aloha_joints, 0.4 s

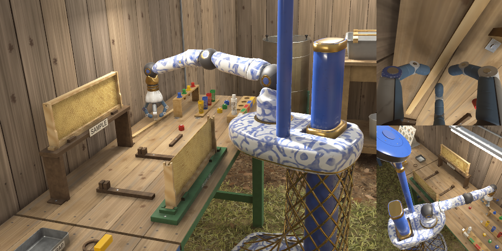R joints 8 77 40 37 140 -74 3, 705 36 26, -1 0 -100, -98 -22 1, 40, tips 0 -28 133, 24 14 132, -24 14 133. Torso joints 577. Base. Camera -729 1493 726, 60 -72 -35, -78 -62 -6
[0.145, 1.351, 0.690, 0.653, 2.439, -1.292, 0.052, 0.28, 0.000, -0.028, 0.133, 0.024, 0.014, 0.132, -0.024, 0.014, 0.133, 0.577, 0.000, 0.000, 0.000]

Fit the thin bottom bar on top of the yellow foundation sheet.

[0.149, 1.371, 0.683, 0.677, 2.425, -1.249, 0.066, 0.28, 0.000, -0.029, 0.133, 0.024, 0.014, 0.132, -0.024, 0.014, 0.133, 0.577, 0.000, 0.000, 0.000]
